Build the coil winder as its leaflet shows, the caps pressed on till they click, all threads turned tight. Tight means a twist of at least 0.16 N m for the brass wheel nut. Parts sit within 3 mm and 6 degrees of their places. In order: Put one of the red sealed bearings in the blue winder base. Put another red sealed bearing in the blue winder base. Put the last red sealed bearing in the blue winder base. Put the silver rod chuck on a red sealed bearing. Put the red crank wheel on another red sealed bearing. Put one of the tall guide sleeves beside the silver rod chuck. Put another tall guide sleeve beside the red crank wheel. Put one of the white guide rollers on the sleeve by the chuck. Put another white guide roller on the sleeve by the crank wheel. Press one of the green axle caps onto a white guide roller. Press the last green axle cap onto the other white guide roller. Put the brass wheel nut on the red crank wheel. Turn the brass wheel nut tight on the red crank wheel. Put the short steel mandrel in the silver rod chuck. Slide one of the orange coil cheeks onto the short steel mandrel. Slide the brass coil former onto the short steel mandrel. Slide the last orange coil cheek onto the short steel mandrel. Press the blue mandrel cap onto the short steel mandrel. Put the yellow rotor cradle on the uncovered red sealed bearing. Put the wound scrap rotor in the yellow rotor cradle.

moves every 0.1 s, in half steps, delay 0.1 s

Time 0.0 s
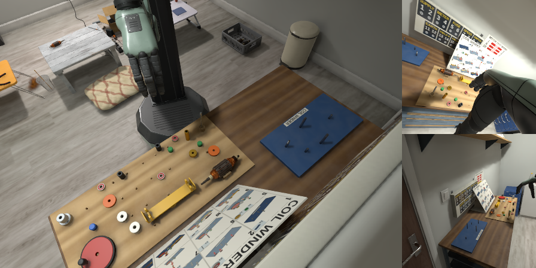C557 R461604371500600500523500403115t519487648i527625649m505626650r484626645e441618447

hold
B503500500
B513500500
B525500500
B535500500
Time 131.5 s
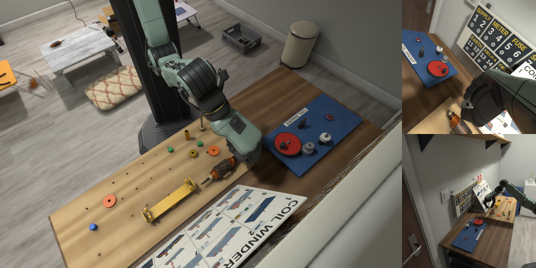C557 R523639326499600499582500443021t520535649i531576649m508576650r486551567e462621408

R589502555
R589502555
R589502555501502498500
R590502553
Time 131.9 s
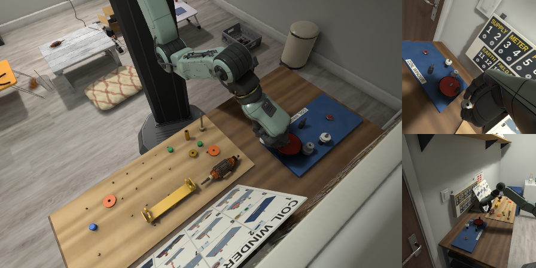C557 R544639338500600500581500442021t520535649i531576649m508576650r486551567e469621412

R590502553
R590500553
R587502554500502500500
R583504553
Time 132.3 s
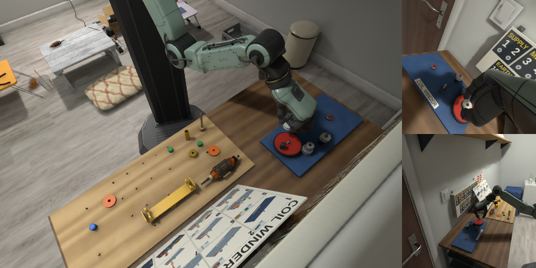C557 R561640349500600500581500441021t520535649i531576649m508576650r486551567e478619416

R571504542
R554506532
R534510523
R518514513
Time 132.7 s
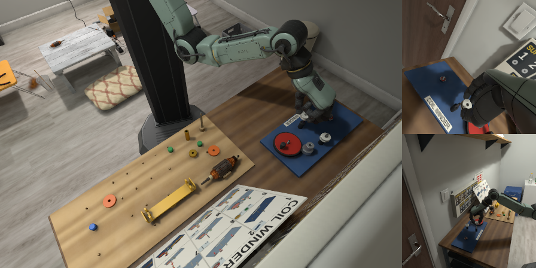C557 R578641359499600500580501441021t520535649i531576649m508576650r486551567e486617418

R506510505
hold
hold
hold
R500502500
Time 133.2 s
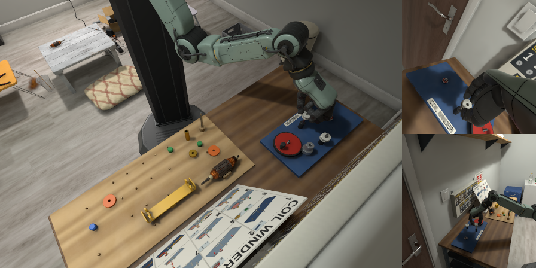C557 R580643360500600500580500441021t520535649i531576649m508576650r486551567e486617419

R502504501
R502508501
R500510500498500499500
R500510500
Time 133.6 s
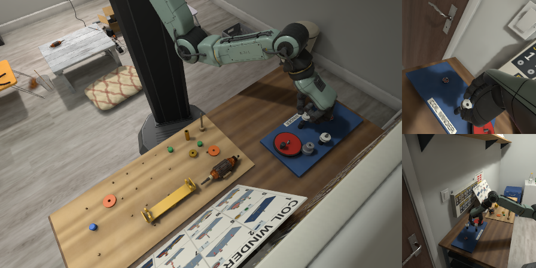C557 R580644360500600500580500441021t520535649i531576649m508576650r486551567e486617419

R500510500
R500510500
R500510500
R500510500
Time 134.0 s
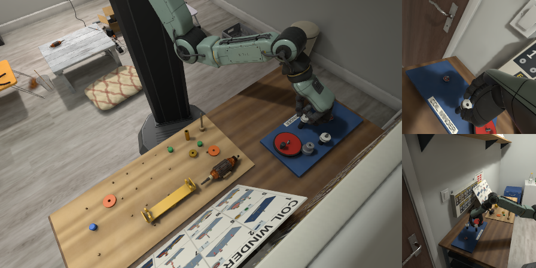C557 R580647360500600499580500441021t520535649i531576649m508575650r486551567e485618420

R500512500
R500512500
R500510500
R500510500
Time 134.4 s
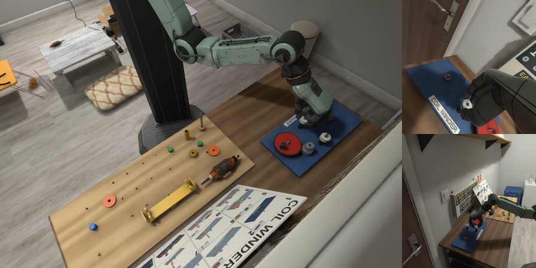C557 R580649360500600500580500441021t520535649i531576649m508575650r486551567e485618420

R500512500
R500508500
hold
R500502500
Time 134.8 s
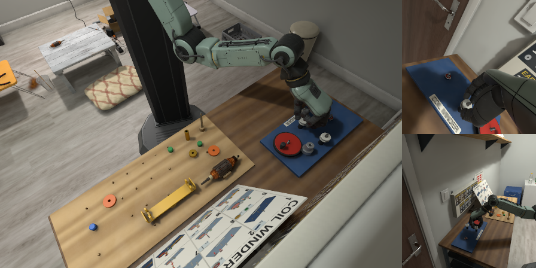C557 R580651360500600500580500441021t520535649i531576649m508575650r486551567e484618420

hold
Rt500513496m500495498
R500500500t500506498i500498499m500497499
Rt501500500i500499500m500499500
R500498500t500499500i500501500m500501500
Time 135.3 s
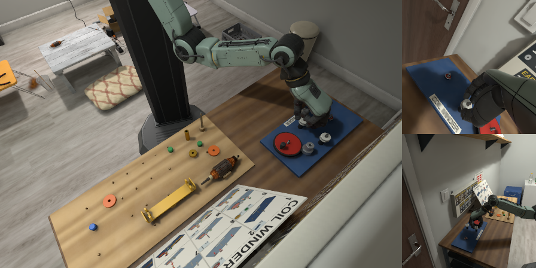C557 R580651360500600499580500441021t519535648i531576649m508576650r486551567e484618420

hold
Rt500499500i500501500m500501500
Ri500501500m500501500
Rt500495500i500505500m500505500r500500501
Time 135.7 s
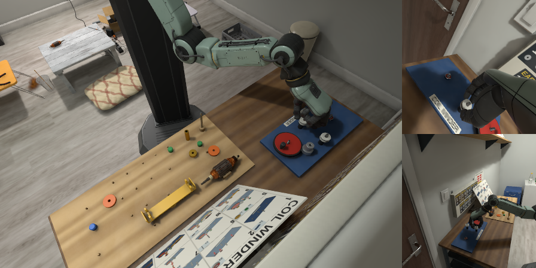C557 R580651360500600499580500441025t519533649i531578649m508577650r486551567e484618420

Ri500506500m500506500r500498506
R500492500r501497508
R500478500t500499500r501498508
R496462500500502500500r500499506
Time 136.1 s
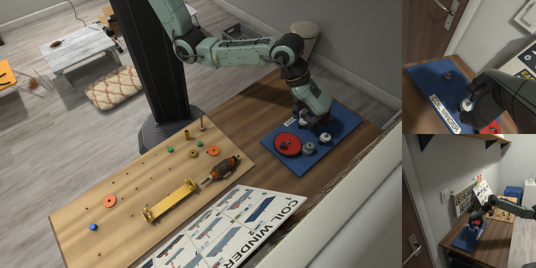C557 R580651360500600500580500441034t519529649i531583649m508582650r486550571e484618420

R489452499500506500500r500500504
R468448494500512500500
R437452488500518500500
R412466485500524500500r500500501
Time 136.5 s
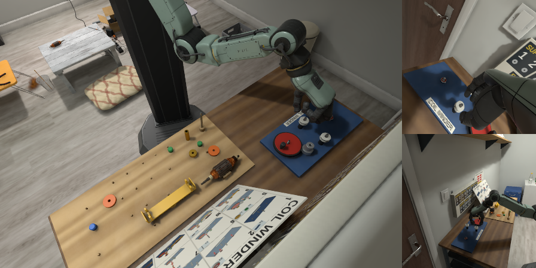C557 R577640360501600499577499437036t519528649i531584649m508584650r487548579e485618420

R400484482501528503500
R396500482501530503500
R394508481501532503500
R396510482501534503500
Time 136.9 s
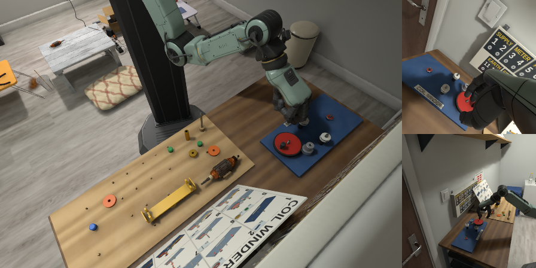C557 R556636356501600499563499422036t519528649i531584649m508584650r487548580e475623423

R396508482501536503500
R396508482501536503500
R398510483501536503500
R398510481499536502500
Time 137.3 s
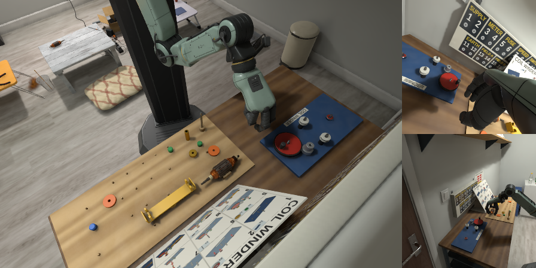C557 R533637352501600500540499408036t519528649i531584649m508584650r487548580e464627428

R398508481499536502500
R398508483501536503500
R396510482501536503500
R394510481501536503500
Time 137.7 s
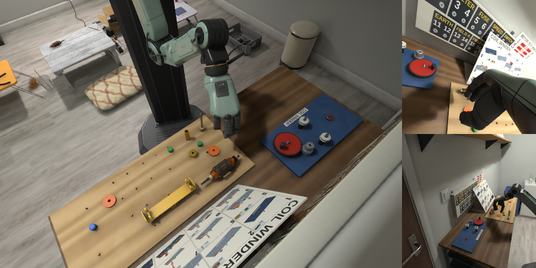C557 R510639349501600499514499401036t519528649i531584649m508584650r487548580e455629433

R394508481499534502500
R396510482499532502500
R396512482501530503500
R400516482501528503500
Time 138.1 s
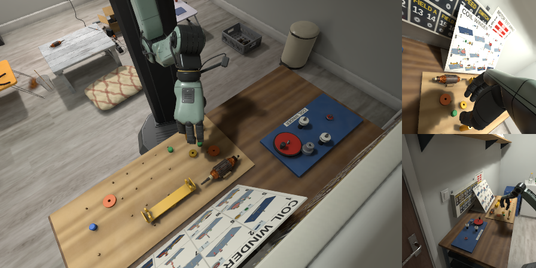C557 R487641345501600500488500401036t519528649i531584649m508584650r487548580e449630438

R410522484499524502500
R432528490499516502500
R457532493499510502500
R478526496499506502500
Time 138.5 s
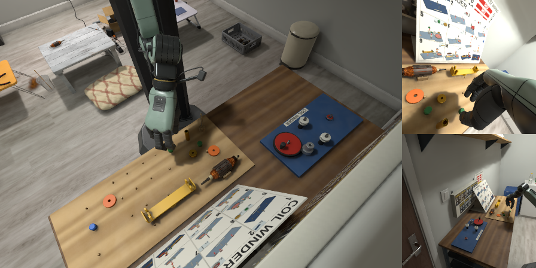C557 R468645341501600500471500404036t519528649i531584649m508584650r487548580e446631441

R492514498
hold
R500500500
hold
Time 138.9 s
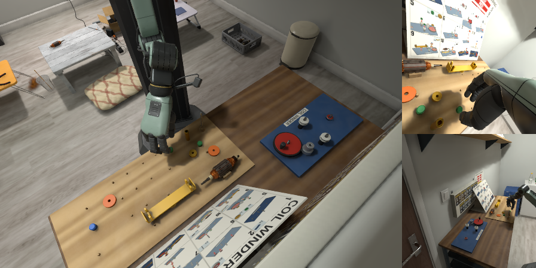C557 R465649341501600500469500405036t519528649i531584649m508584650r487548580e445631443

R500510500t500504500i500498501m500496500
R500532500t500505500i500497501
R498542499i500496500
R498538499t500505499m500497499r500500499
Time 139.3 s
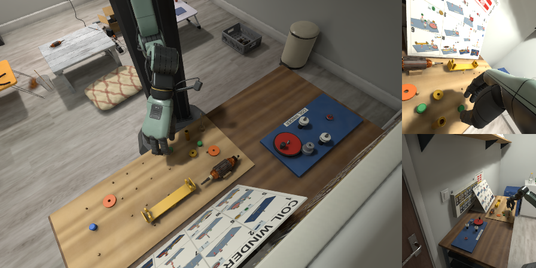C557 R465653341500600500469500405029t519532649i531582650m508580650r487548580e445631445

R499530502t500501500m500499500r500500499
R499524502499500502500t500499500i500499500r500500501
R500514500r500500501
hold
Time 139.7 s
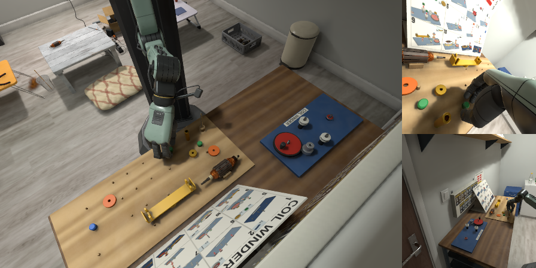C557 R465659341500600500469500405026t519534648i531579650m508579650r487548580e444631447

hold
R500500500
hold
Rt500503500i500497500m500496500
Rt500505500i500495500m500494500
Ri500495500m500494500
Rt500504500i500495500m500494500
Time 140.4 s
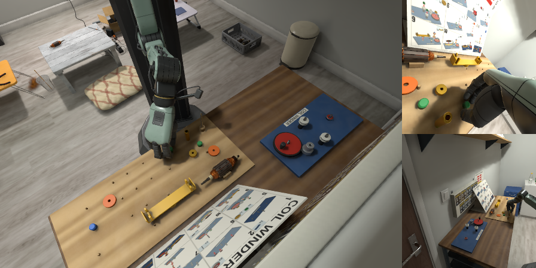C557 R465660341499600500469499405021t519535649i531576650m508575650r487548580e443631448

Rt500504500i500495500m500494500
Rt500504500i500495500m500494499
Rt500501500i500495500m500494499
Rt500504499i499498499m500498499
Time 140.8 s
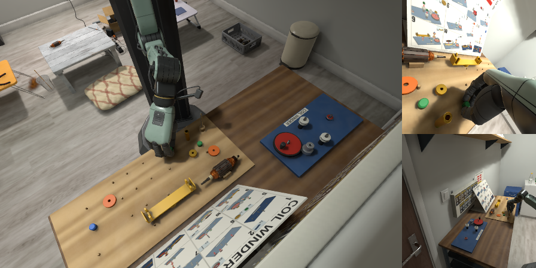C557 R465660341500600500469499405011t520539649i531571650m508569650r487548580e443631448

Rt501513496i499495498m500495497r500500497
Rt502523492i498492496m499491495r500500496
R500492500t502524491i498489496m499489495
R500476500r500500496
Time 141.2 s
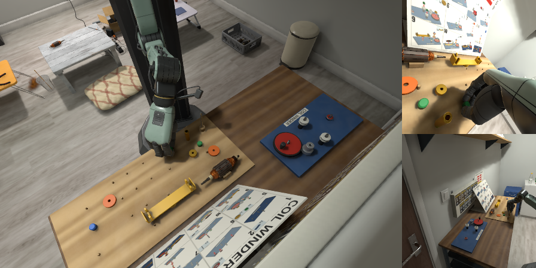C557 R465660341500600500469499405007t520541648i531569650m508567649r487548578e443631448

R509458500500498500500
R522444499500494500500t502520493i497486495m500492496r500500497
R547444500500492500500t501520493r500501497
R576454503500490500500
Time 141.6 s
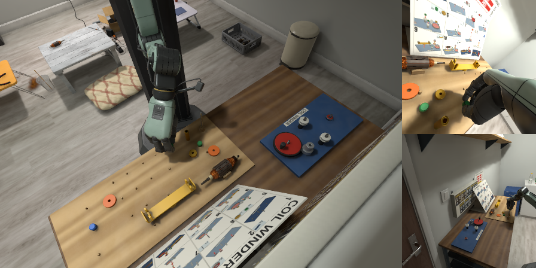C557 R467651341500600499470499404005t520543648i531570650m507564649r487548573e445631444

R594468502499486502500r500501497
R603482502500484500500
R605492503501484498500m500493497r500501497
R603496502501484498500
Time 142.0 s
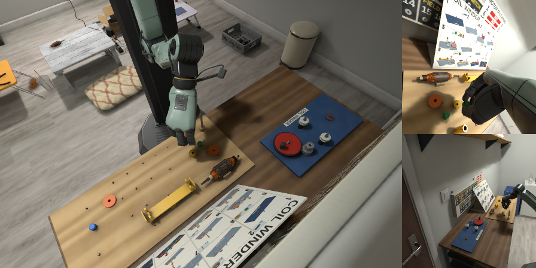C557 R487643341499600498480498402005t520543648i531570650m508565649r487550570e450630436

R603496502500484500500
R603496502500482500500r500501499
R605498503499480497500
R605498503499480497500
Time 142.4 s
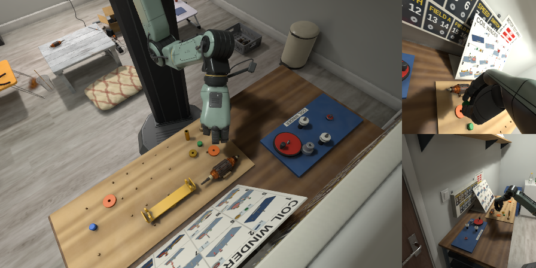C557 R510643342498600498492498400005t520543648i531570650m508565649r487551568e459628430

R603496502499482497500
R603496502499482497500
R605498503499480497500
R603496502499480497500
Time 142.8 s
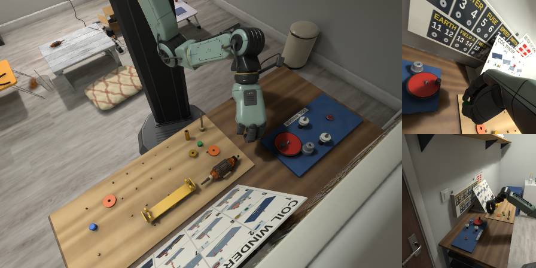C557 R533642342499600497507497400005t520543648i531570650m508565649r487551567e470625424

R603496502499482497500
R603496502499484497500
R603498502498484499500
R603498502498484499500
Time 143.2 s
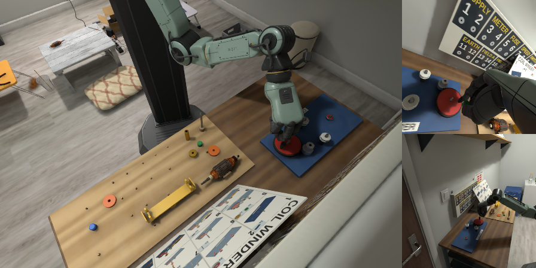C557 R557641343500600497521497402005t520543648i531570650m508565649r487551567e482619420

R603496502499484497500
R601496501500486496500
R588500502499490497500
R571504500499492497500
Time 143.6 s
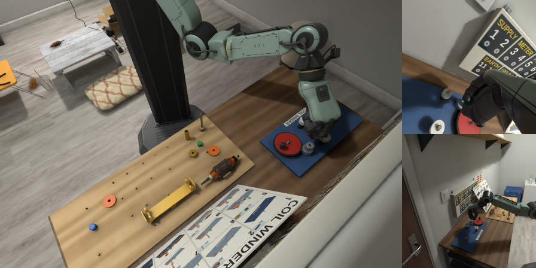C557 R580641344500600496532497405005t520543648i531570650m508565649r487551567e496610416

R551506500499494497500
R531510499
R513510500
R503506499t500520493i497485494m500493497
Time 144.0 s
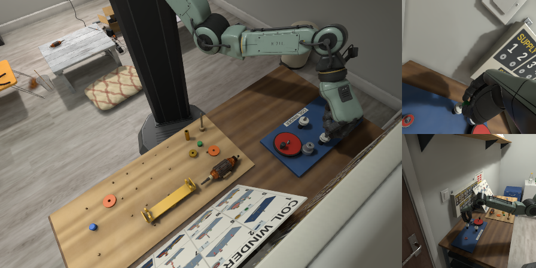C557 R593642344500600496536496407005t520543648i531570650m508565649r487551567e504604414

hold
hold
hold
hold
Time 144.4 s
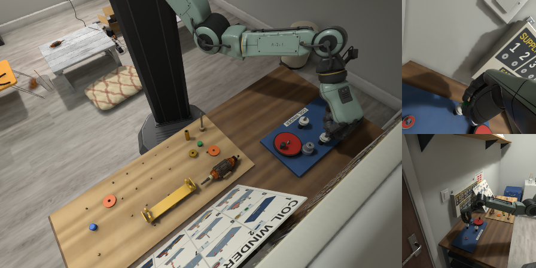C557 R593643344501600496536496407005t520543648i532570650m508565649r487551567e504604414

R498504499500498500500
R496508498
R496508498
R500508500
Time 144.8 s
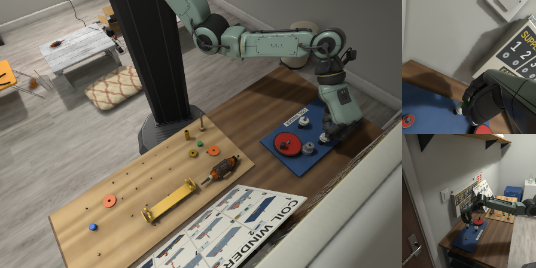C557 R593644344501600496537496407005t520543648i532570650m508565649r487551567e503604414

R500510500
R500510500
R500510500
R500510500
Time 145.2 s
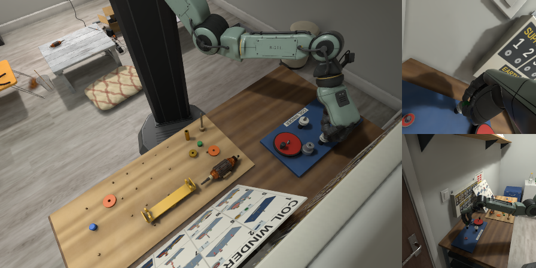C557 R592646344501600496537496407005t520543648i532569650m508565649r487551567e503605414

R500510500
R502510501
R502514501
R500516500
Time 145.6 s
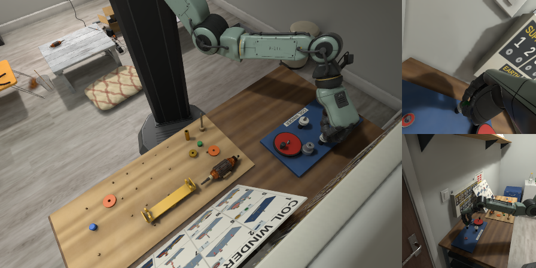C557 R593647343501600496537495407005t519543648i532569650m508565649r487551567e503605414

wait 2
R502514501
hold
Rt500511497i498493498m500497499
R502512501t500499500i500499500m500499500
Ri500501500m500501500
hold
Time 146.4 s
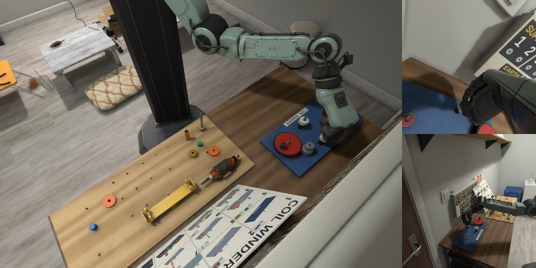C557 R592647343501600496537495407006t519542648i532569650m508565649r487551567e503605414

Rt500500499i500501500m500501500
R501502503m500502501
Rt500496500i500505500m500507501r500500501
Rt500493501i500508500m500514501r500498506
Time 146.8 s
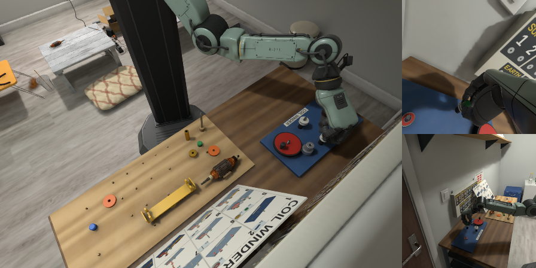C557 R592648343501600496537496407010t519540648i532571650m508566649r487551567e503605414

R500492500t500494501i499506500m500515501r500499506
R498470499t500498501i499502500m500513501r500499507
R485458499498500499500t500501500m500502500r500499506
R462462500500498500500m500497500r500499505
